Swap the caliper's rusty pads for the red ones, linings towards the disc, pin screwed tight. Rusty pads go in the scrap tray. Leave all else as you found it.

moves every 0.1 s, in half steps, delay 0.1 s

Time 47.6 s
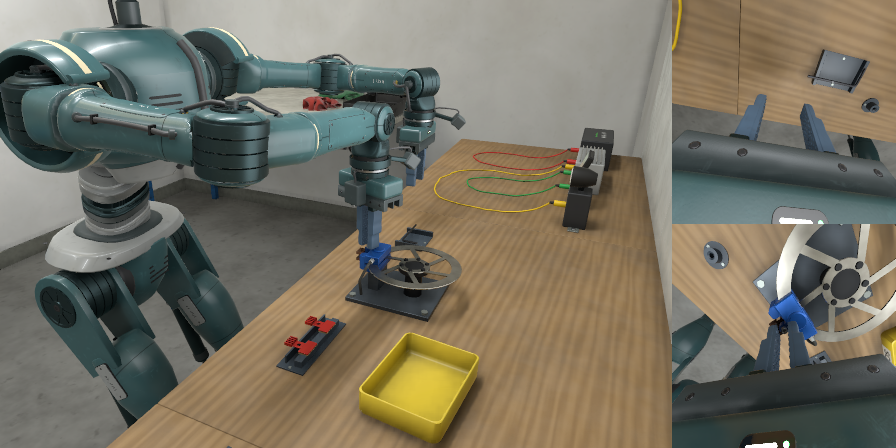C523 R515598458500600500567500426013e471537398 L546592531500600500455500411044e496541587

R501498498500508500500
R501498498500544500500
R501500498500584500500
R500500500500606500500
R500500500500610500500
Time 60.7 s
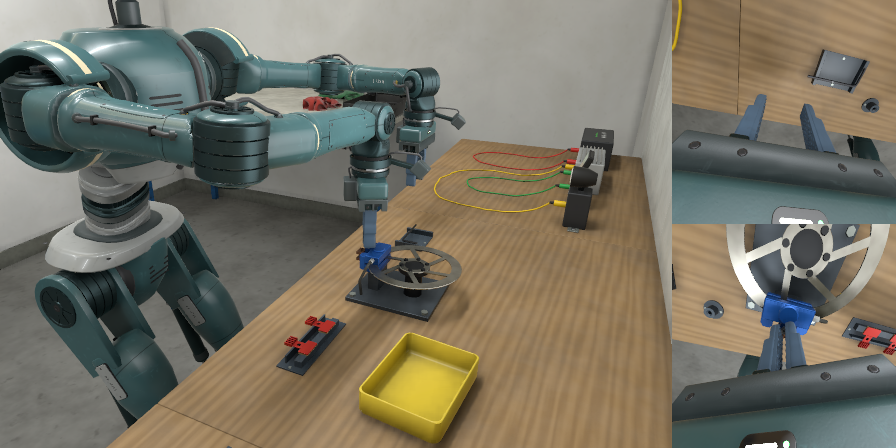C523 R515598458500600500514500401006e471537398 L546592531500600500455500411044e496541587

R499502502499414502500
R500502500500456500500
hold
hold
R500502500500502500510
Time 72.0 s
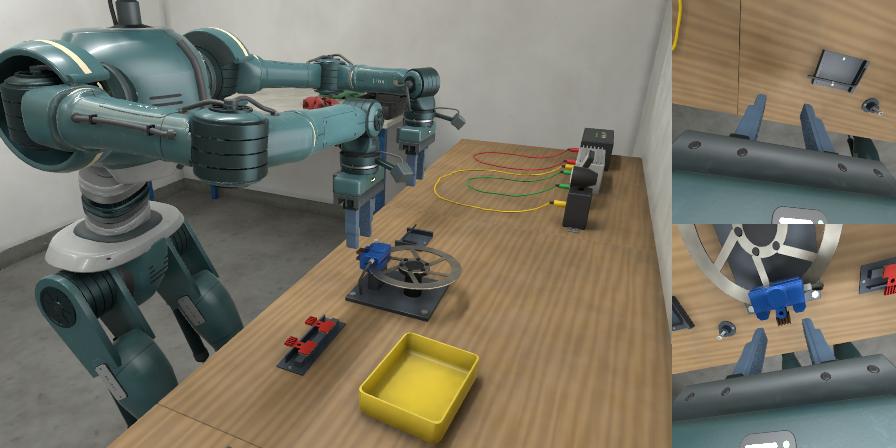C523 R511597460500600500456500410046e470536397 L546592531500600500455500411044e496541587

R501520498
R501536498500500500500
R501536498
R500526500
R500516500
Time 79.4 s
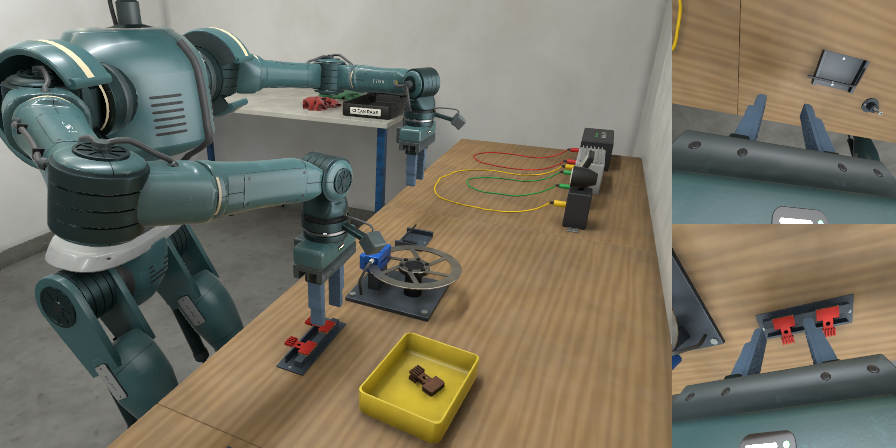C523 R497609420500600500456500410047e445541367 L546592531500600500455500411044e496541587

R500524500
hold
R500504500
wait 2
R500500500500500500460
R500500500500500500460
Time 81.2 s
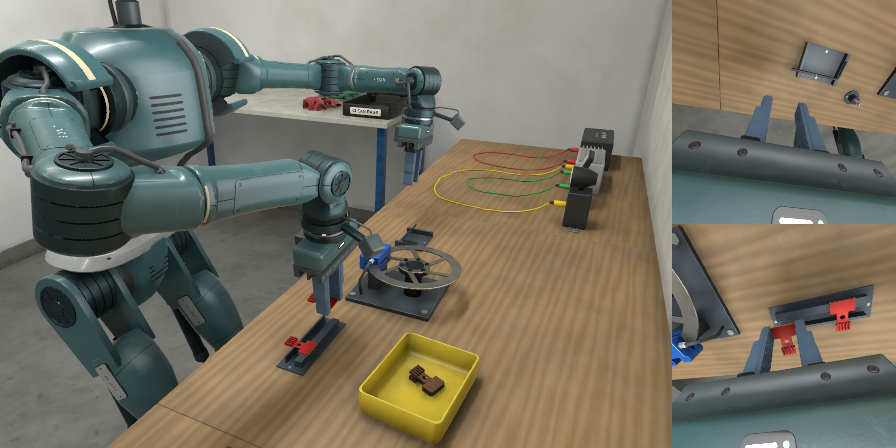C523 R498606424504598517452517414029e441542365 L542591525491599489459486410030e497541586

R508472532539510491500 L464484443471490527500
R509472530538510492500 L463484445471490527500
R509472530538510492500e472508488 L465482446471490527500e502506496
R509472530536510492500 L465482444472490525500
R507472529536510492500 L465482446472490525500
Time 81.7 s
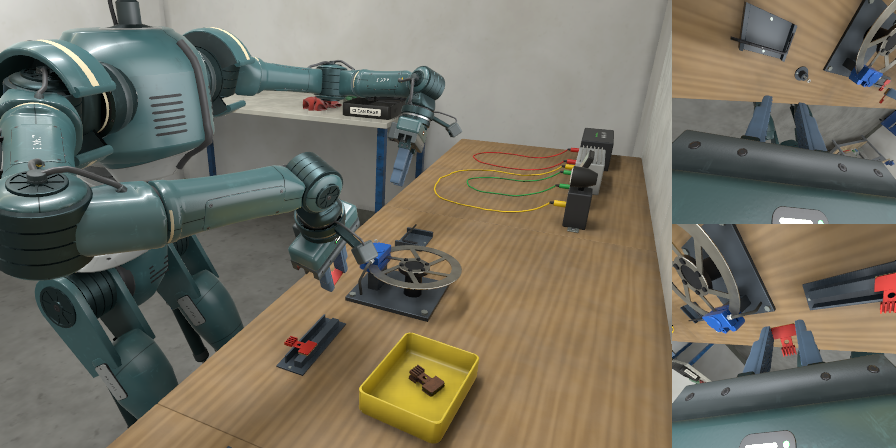C523 R500599432514586549447548430029e433546361 L533586510471588462474455414030e497544585

R507470529538508492500 L463482445471490527500
R510470528538508492500 L465480446471490527500
R510470528538510492500 L467480446472492525500
R508468527538510492500 L468480447472490525500
R508468527538510492500 L467480446472490525500
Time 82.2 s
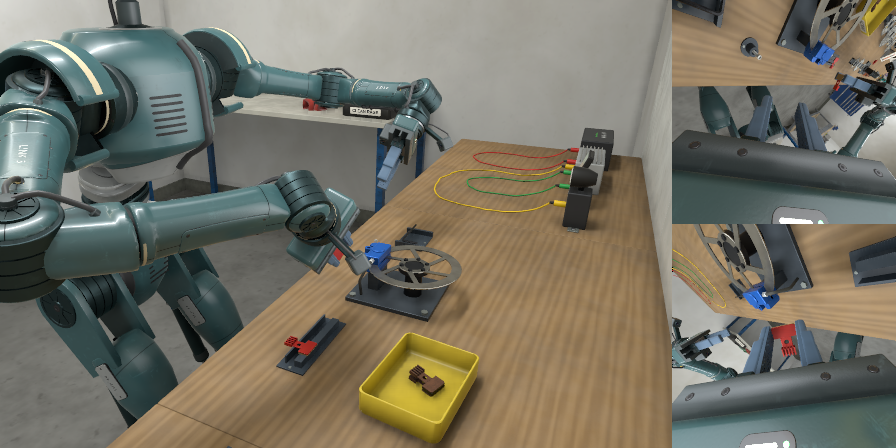C523 R502591440524564573446572456029e426551359 L524581495457566439495430428030e497549584

R509468525536510492500 L466480448472490525500
R509468525536510492500 L468478449471490527500
R509468525539510491500 L468478447471490527500
R509466525539510491500 L468478447472492525500
R508466523538510492500 L469478450472490525500e493530491
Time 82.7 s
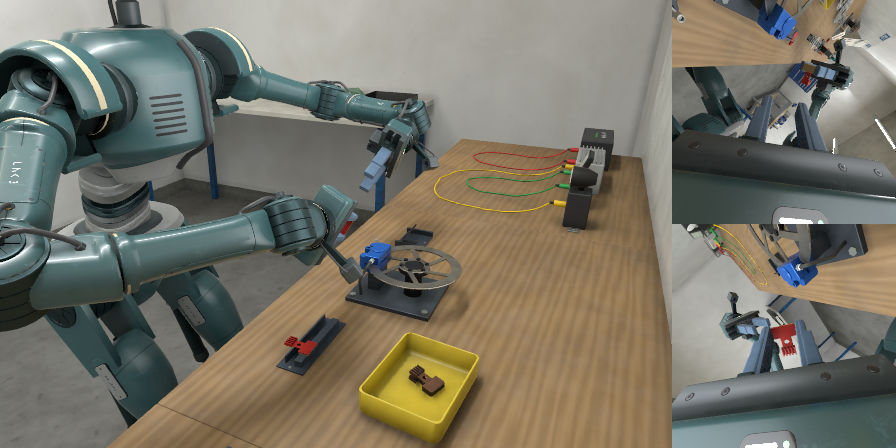C523 R505581447537530588449586492029e420562361 L514575480452534419521415452030e494559582

R506468522535508494500 L469476450471490527500
R507472520532506492500 L470478448473490528500
R504478515525506493500 L472482449478492521500
R503486508517506496500 L473488451486494513500
R502492505510502498500 L478492460491498507500
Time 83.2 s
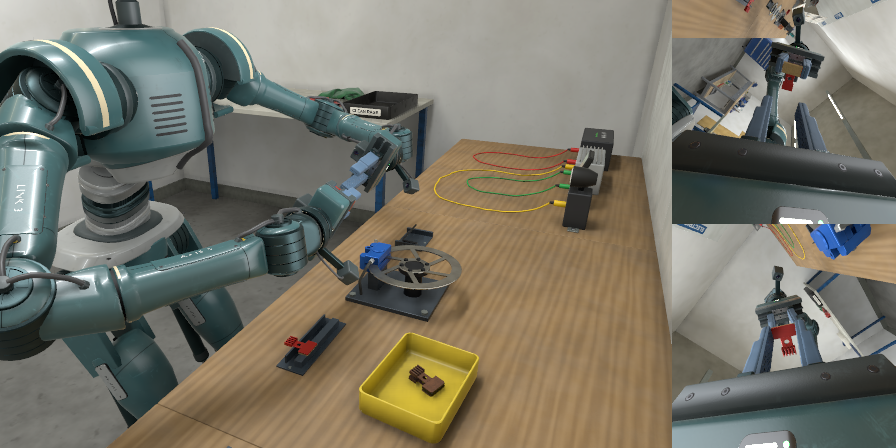C523 R506574452543504590455587518029e417572366 L507571467454505411541413473030e493567579

L484496471
L493500486
L498500495500498500500
hold
hold
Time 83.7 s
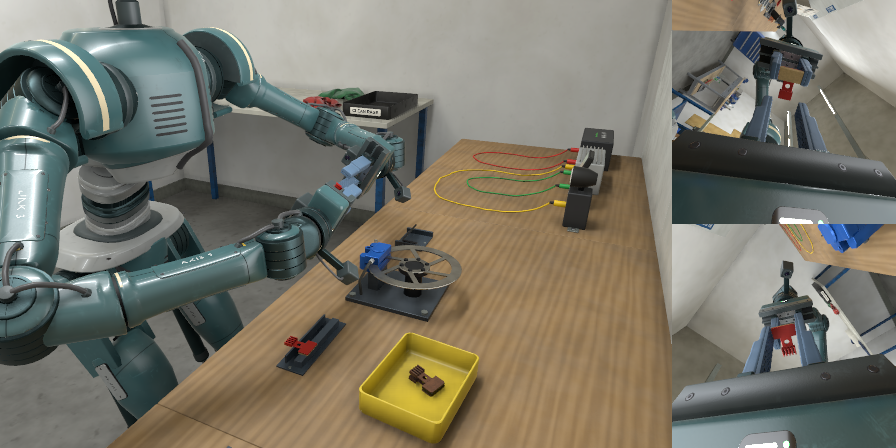C523 R507573452544500590456587522029e417574367 L504569460455500411544413478030e493570575

L492500483
L484500467
L482500466
L488500477
L492500488
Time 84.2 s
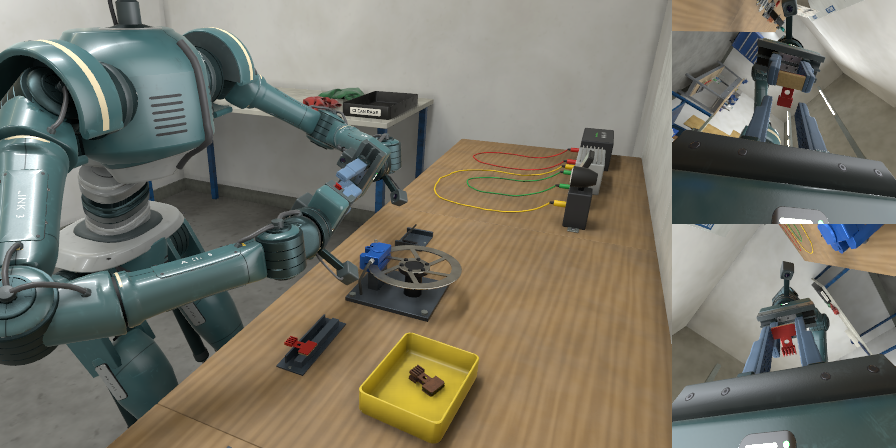C523 R507573452544500590456587522029e417574367 L502570455455500410544413478030e494571572

L497498492
hold
L500500500
hold
hold
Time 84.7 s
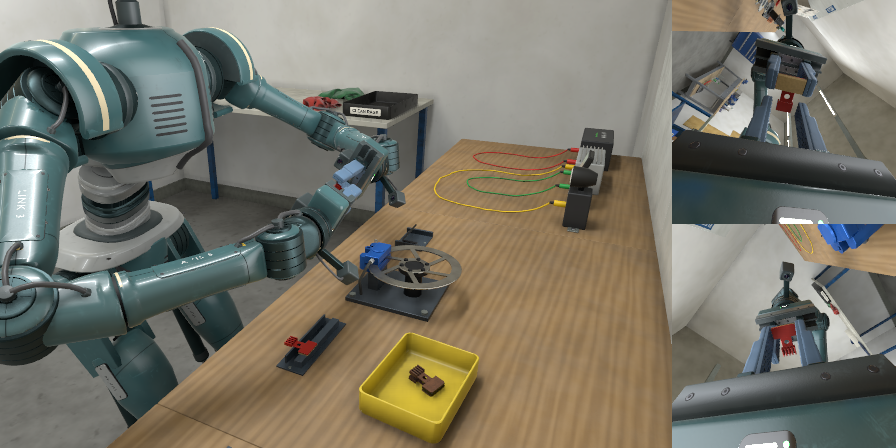C523 R507573452544500590456587522029e417574367 L501569453455500410544413478030e495572571

L500500500500500500470
hold
hold
hold
hold
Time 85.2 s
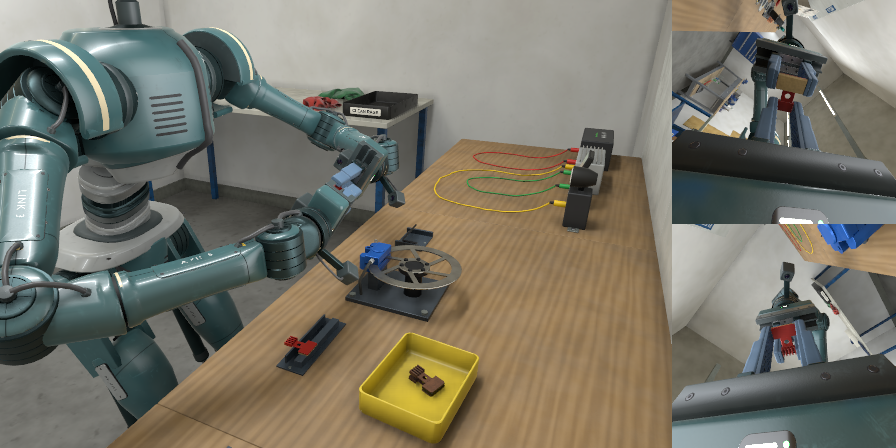C523 R507573452544500590456587522029e417574367 L500569454455500410544413478017e495572571

hold
R500500500500502500515
hold
hold
hold
R491500485499498502500 L504502506503500497500
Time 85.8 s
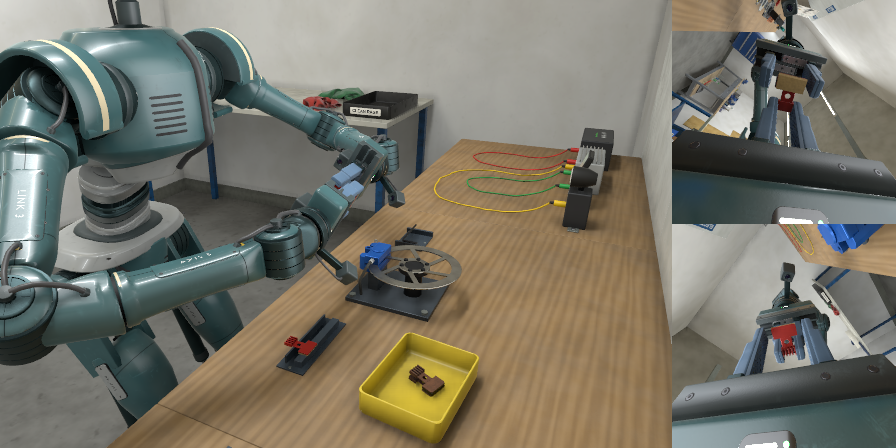C523 R507573452545500589456587522044e417574367 L500569453455500410544413478017e495572571

R478504460495498502500 L512508518510502491500e509474515
R471512446486496503500 L514516523517506486500e515462515
R475524452474492504500 L509522519522508479500
R481530463466490507503 L508524512526510476500
R485532470462490508500e505442474 L508524512528510475500
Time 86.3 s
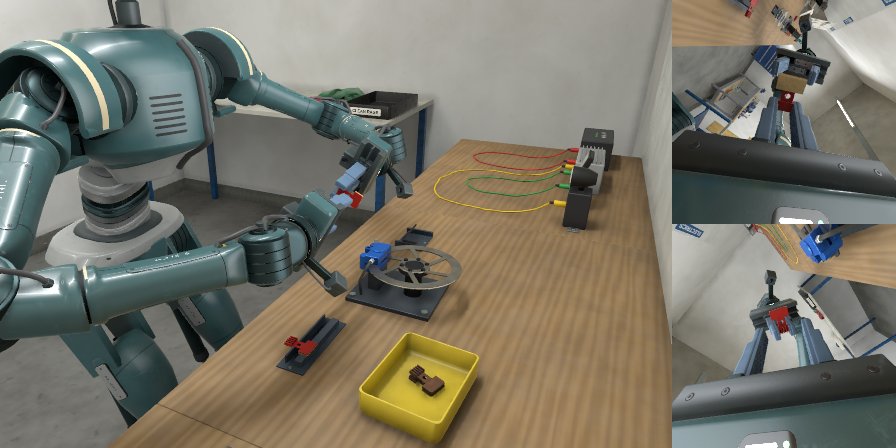C523 R501577442541513590453588508045e411568362 L503573458453518414533412464017e497565573

R483532473462490508500 L508524512528510475500
R485532474462490508500 L510524513528510475500
R486532472461490509500 L510524513528510475500
R485532470461492509500 L512524514529510473500
R484532471462492508500 L510524513527510472500
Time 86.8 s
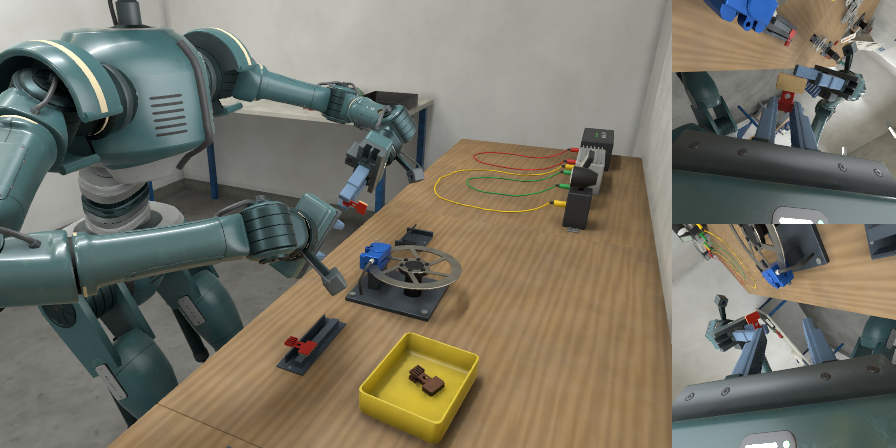C523 R497585435531547583447581474047e413556357 L505579461453549427509420440017e503555571

R484530471464490508500 L512524514526510474500
R486530472464490508500 L511522516528510475500
R487530470462490508500 L513522516528508475500
R485528470462490508500 L511522516528510475500e515466476
R483528469462490508500 L513520514526510474500e514464478
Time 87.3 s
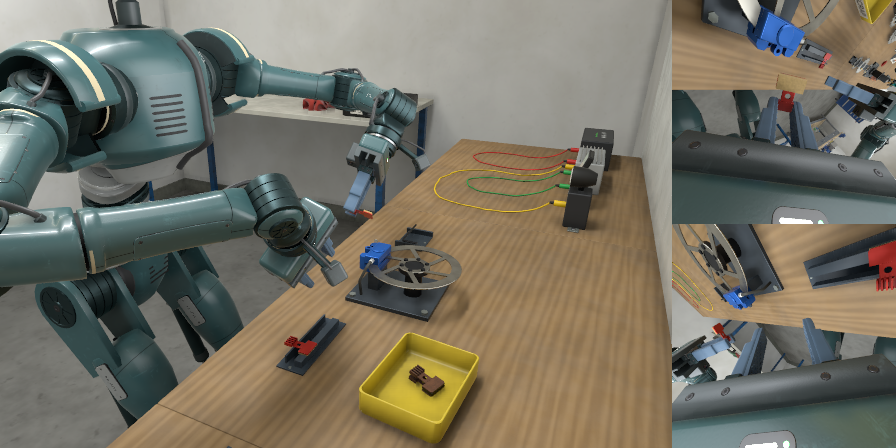C523 R493594426519576562446561441047e417549356 L508586465463578449485441421017e508545565

R486528468462490508500 L513520514526510474500
R486528468464490508500 L513520516528510475500
R486526468463490510500 L514518517528510475500
R484526467462490508500 L514518517528508475500
R486524468462490508500 L514518517526510474500
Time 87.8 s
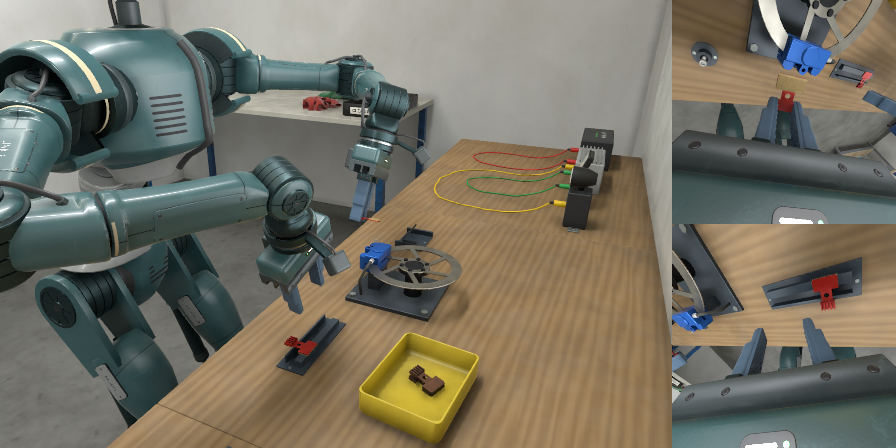C523 R489601418509593536449536422047e421547357 L512590469477593472468466412017e511539559

R486524468462490508500 L515516515526510474500
R487522468464492508500 L515514515526508476500
R487522470468492508500 L512514514524508480500
R491516476476494505500 L509510510518506484500
R494510484483496504500 L506506507511504490500
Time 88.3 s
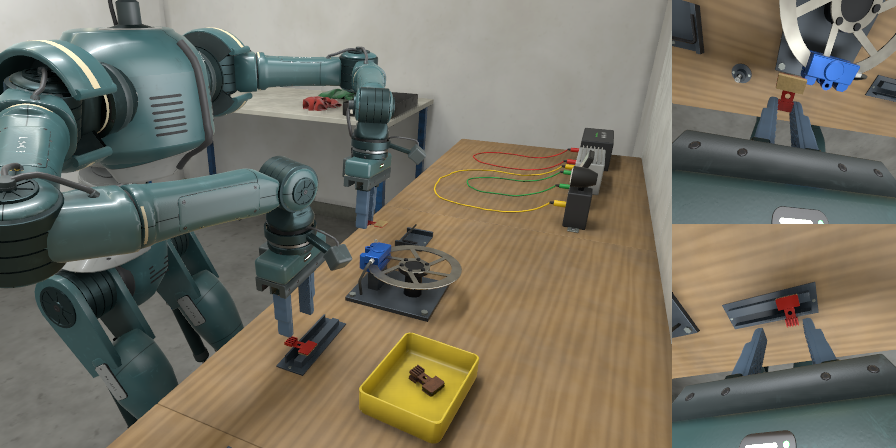C523 R486607410501600506455506411047e428546359 L515595473496600496457494410017e513533551

R496504494490498502500 L503504503507502494500
R498502499
hold
L500498500
R500500500
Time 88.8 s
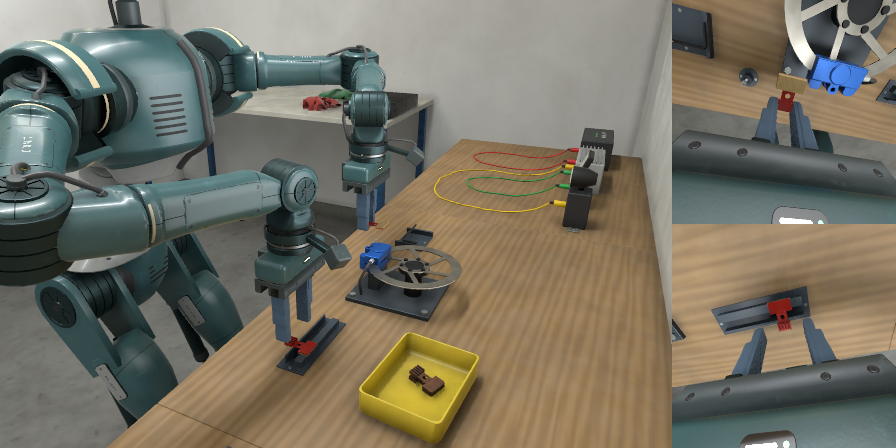C523 R485608409500600500456500410047e429546359 L516595474500600500456500410017e513532548

hold
R500502500500500500484 L496502498
R491516505 L480512487
R485532509 L461520474
R487534505 L451526468
R495524502 L453526469
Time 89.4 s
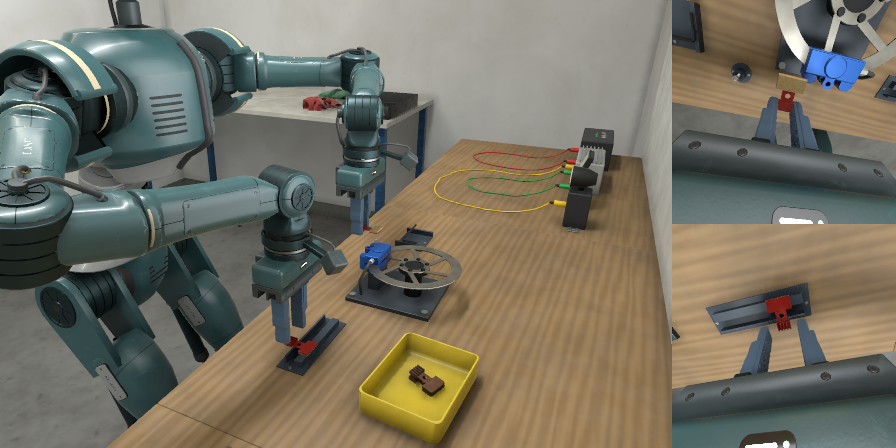C523 R483611409500600500456500410031e429548359 L512597471500600500456500410017e513534545

R499512502 L465528474
L480526481500498500500
L496520485
L506514487
L511508490
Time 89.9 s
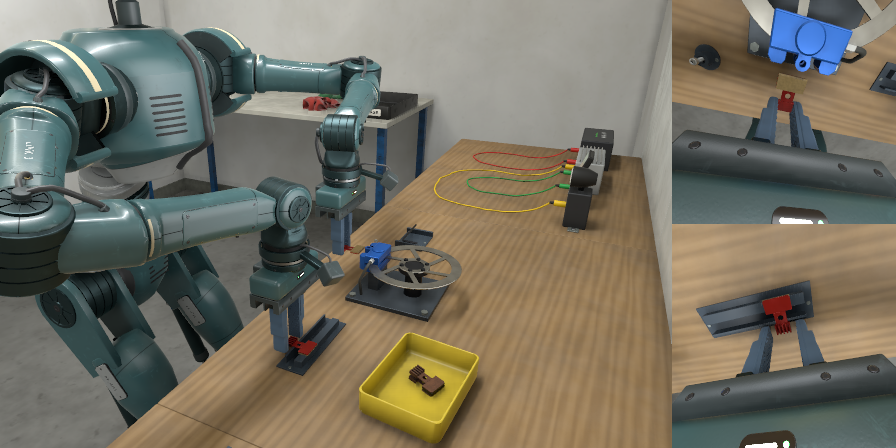C523 R483614410500600500456500410031e428549360 L504604464500600500456500410017e514538537

L512504492
L511502494
L511504494
L514504493
L517502492
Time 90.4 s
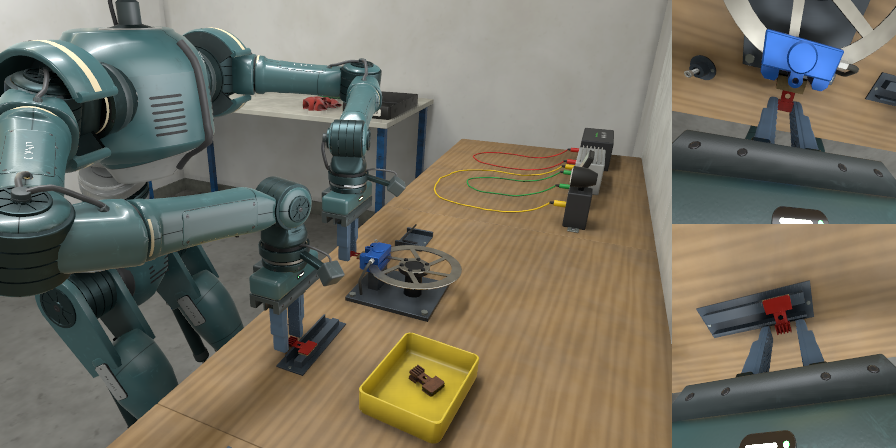C523 R483614410500600500456500410031e428549360 L507606463500600500456500410017e513538536

L517500492
L517500492
L517500492
L517500490
L511500494
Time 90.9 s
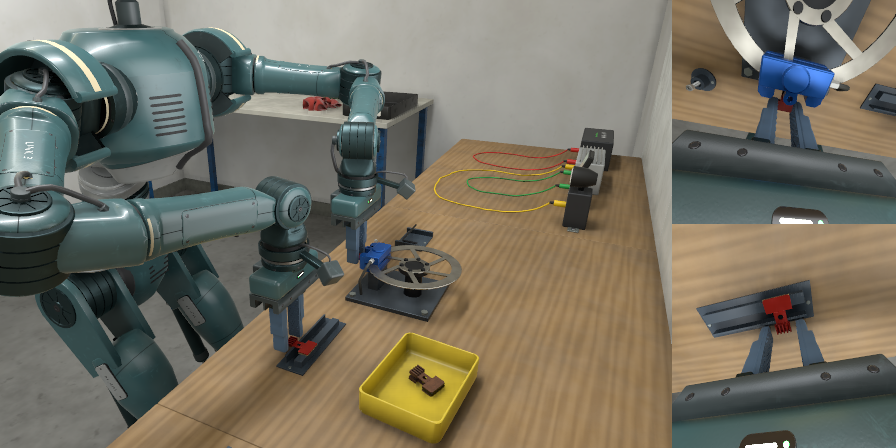C523 R483614410500600500456500410031e428549360 L511606461500600500456500410017e513539534

hold
hold
R501502498
R501502498500500500469 L500500500500500500510
R501502498
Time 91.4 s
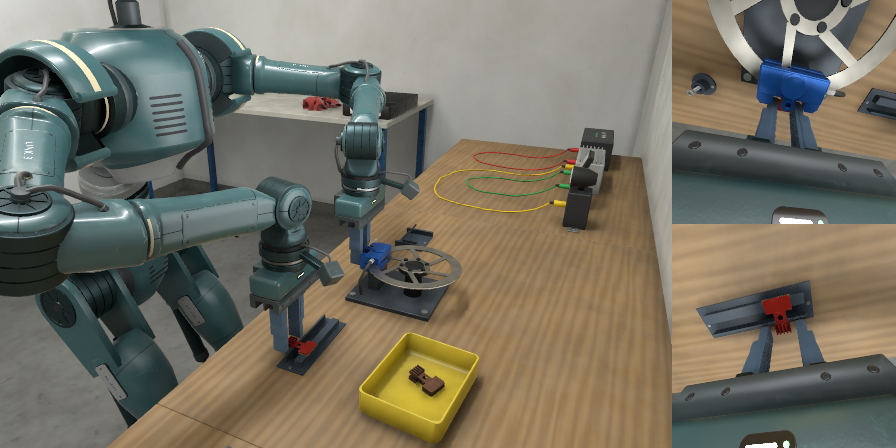C523 R483615410500600500456500410027e428549360 L512606460500600500456500410018e513539534

hold
hold
R500498500 L500498500
R502482501 L499486502
R504464506e507480499 L499468506
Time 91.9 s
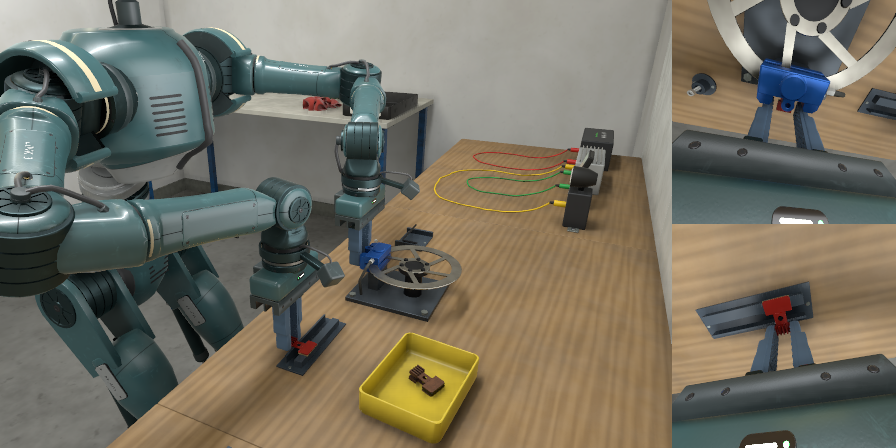C523 R483614410500600500456500410017e428549360 L512605460500600500456500410027e513539534

R512454527 L510446533
R525454552 L526438561500500500517
R535458572 L541452583
R539460580 L545474593
R541462583 L546488596e485486590
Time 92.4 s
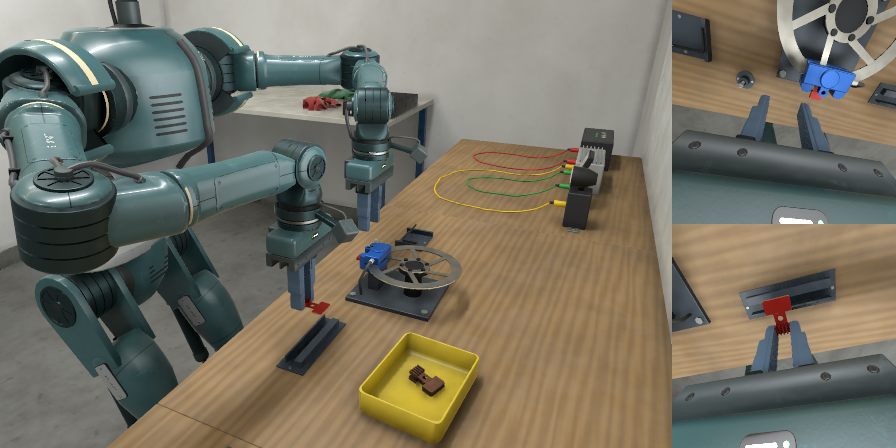C523 R489603421500600500456500410017e438545363 L518593474500600500456500410041e513532546

R542464584 L548496597
R540472578 L549500599
R536482572 L549500599
R530488563 L548498597
R524494552 L548498597
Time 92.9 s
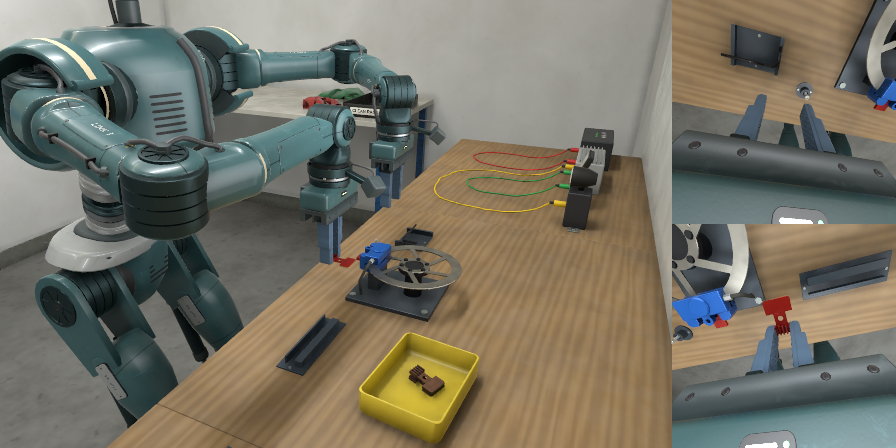C523 R499596442499600500456500410017e457544378 L530592500500600500456500410044e508531569

R518496534 L549500598
R513498521 L548500595
L543498586500500500500
R501500503 L537498575
L527500553
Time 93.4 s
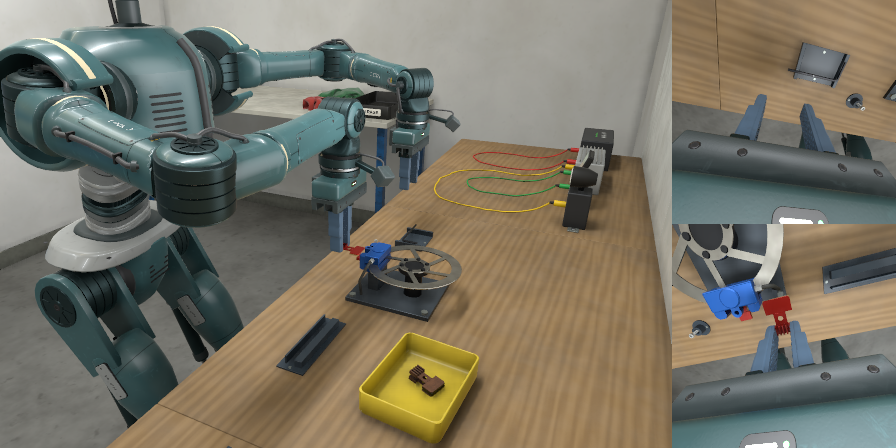C523 R502595449500600500456500410017e463543386 L543591527500600500456500410044e498531586

L516500533
L507500514
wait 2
L500500500
hold
R499504513
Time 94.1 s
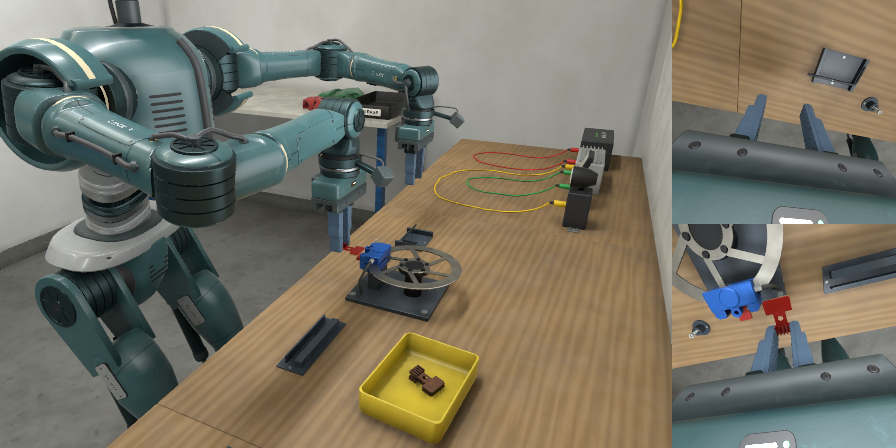C523 R502595449500600500456500410017e463543385 L545591532500600500456500410044e496532588

R498510536
R498516556
R497520562
R498522551
R503524534
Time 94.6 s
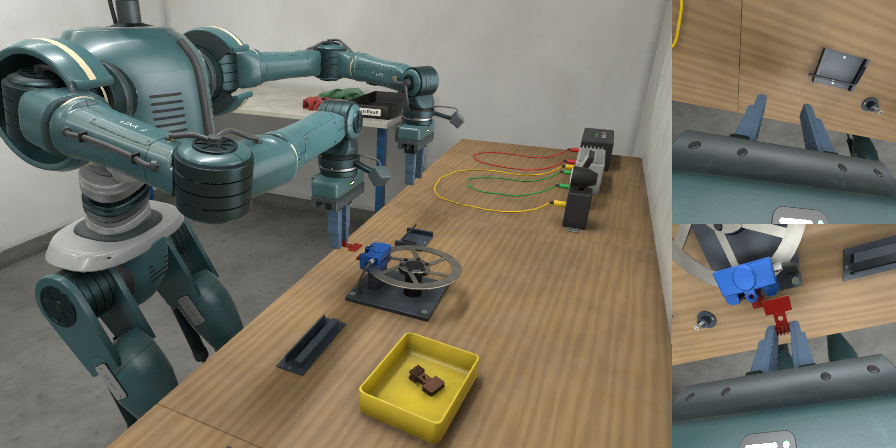C523 R501598459500600500456500410017e467545393 L545591532500600500456500410044e496532588

R507522518
R512516507
R513508499
R513504495
R513500495
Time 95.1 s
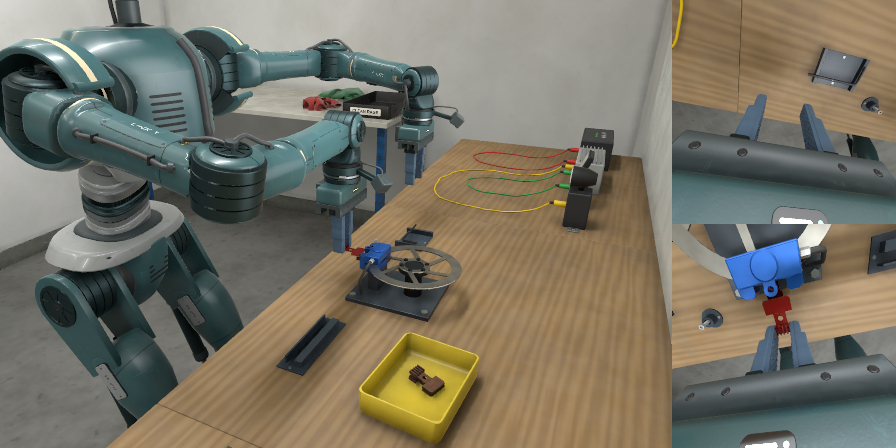C523 R503603464500600500456500410017e469547397 L545591532500600500456500410044e496532588

R511496494
R511494494
R514496493
R517498492
R518498493
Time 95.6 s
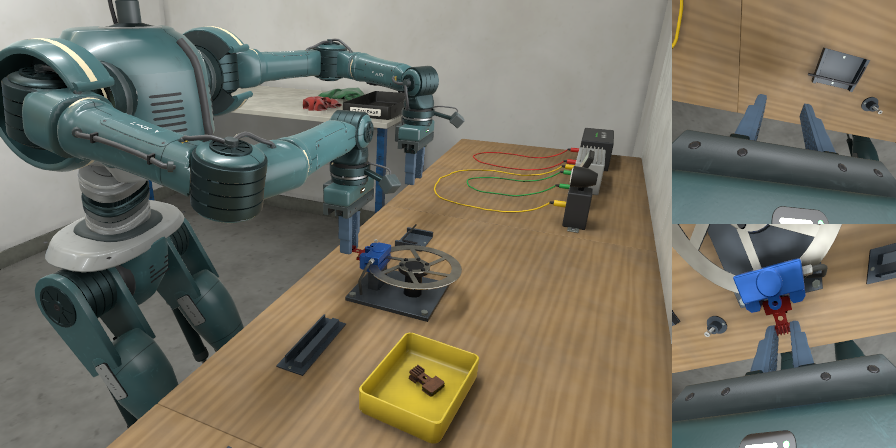C523 R507602462500600500456500410017e469547398 L545591532500600500456500410044e496532588

R517500492
R517500492
R512500492
hold
hold
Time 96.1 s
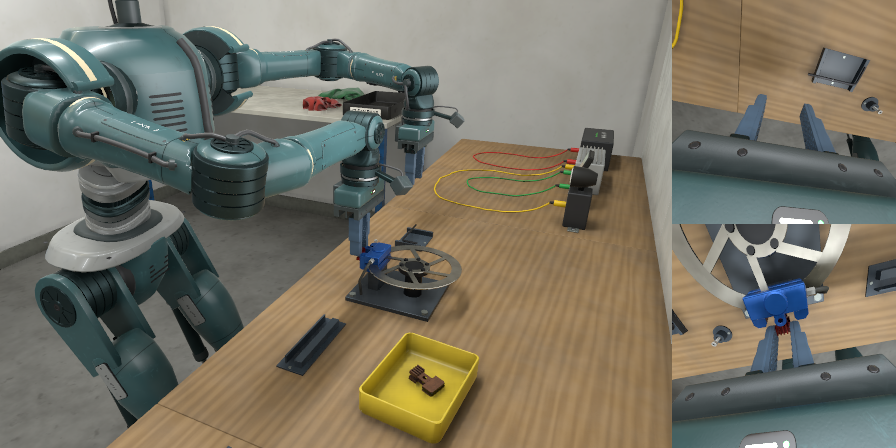C523 R511602460499600500456500410017e469546398 L545591532500600500456500410044e496532588

hold
R500500500500500500510
hold
hold
hold
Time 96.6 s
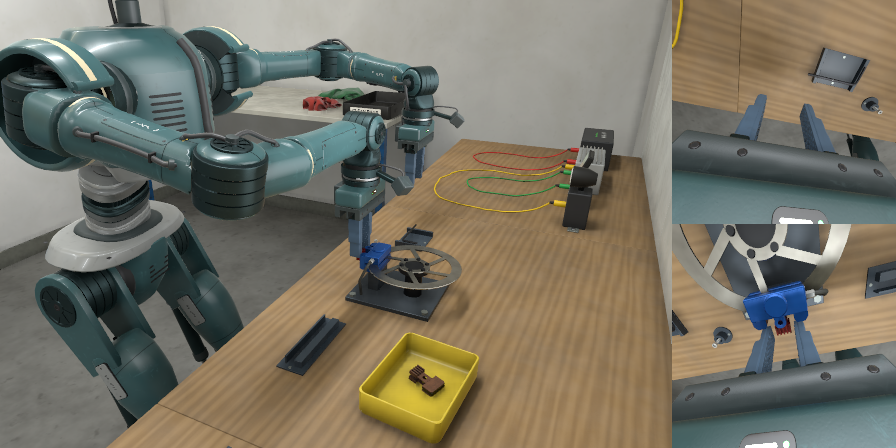C523 R511602460500600500456500410027e469546398 L545591532500600500456500410044e496532588

R500498500
R499490502
R499482506500498500495
R504474530500486500500
R511472555500472500500
R519480571500466500500
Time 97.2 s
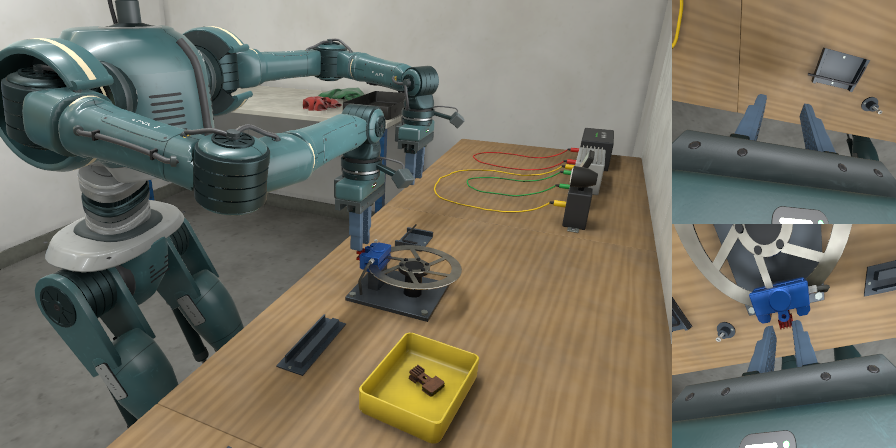C523 R512598464500600500462500407022e472544403 L545591532500600500456500410044e496532588

R524496576500466500500
R528522577500468500500
R530540576500470500500
R524546560500476500500
R519542543501484498500
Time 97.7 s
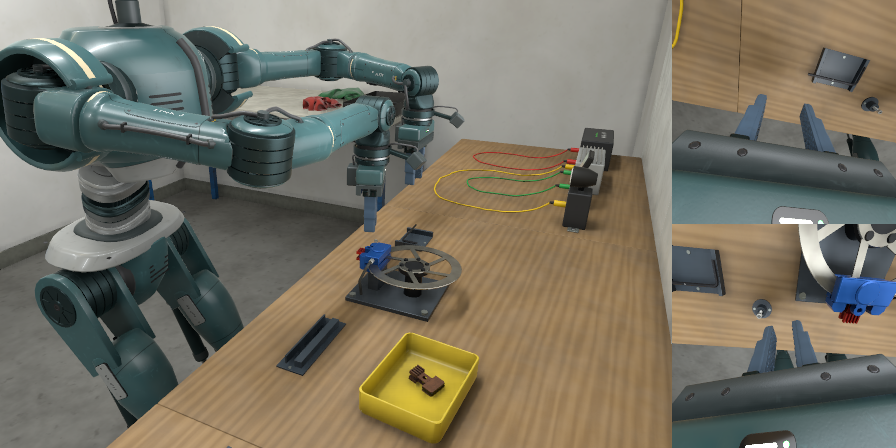C523 R518600482499600500488500401022e476544420 L545591532500600500456500410044e496532588

R511530524501490498500
R507518514501494498500
R504510506
hold
R500500500500500500500
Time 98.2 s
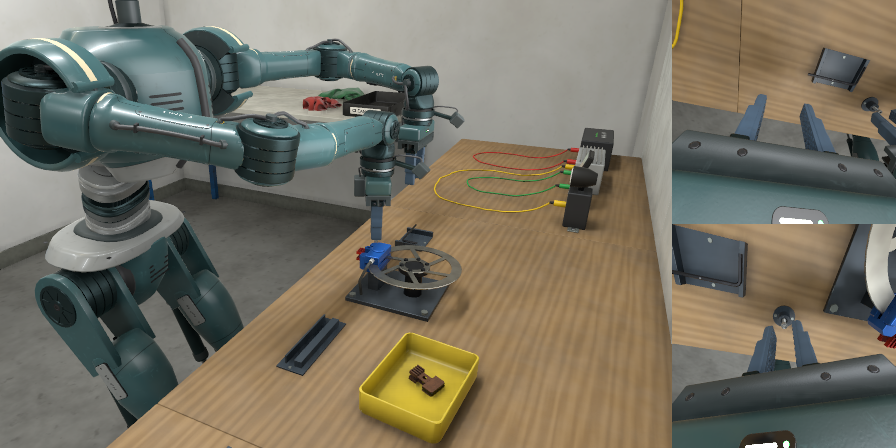C523 R520607489500600500498500400022e476547429 L545591532500600500456500410044e496532588

hold
R501500498500500500495
R501508498
R501514498
R500514500
R500508500
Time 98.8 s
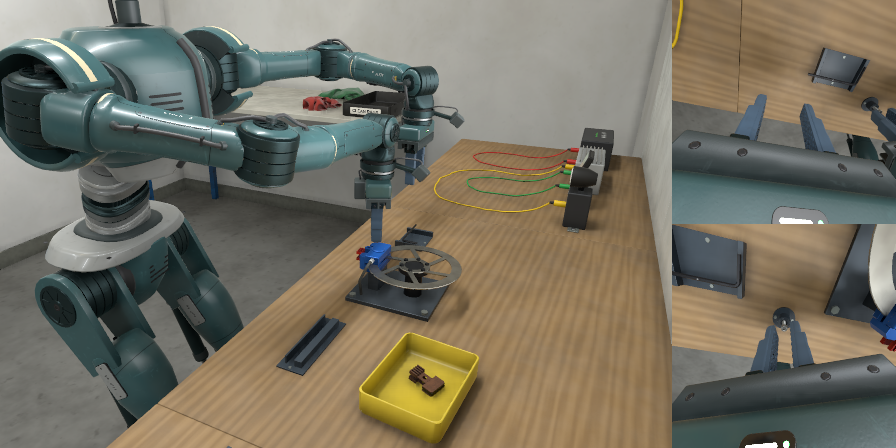C523 R521609489500600500498500400017e476547429 L545591532500600500456500410044e496532588

R500504500
hold
hold
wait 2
R500502500500500500483
hold
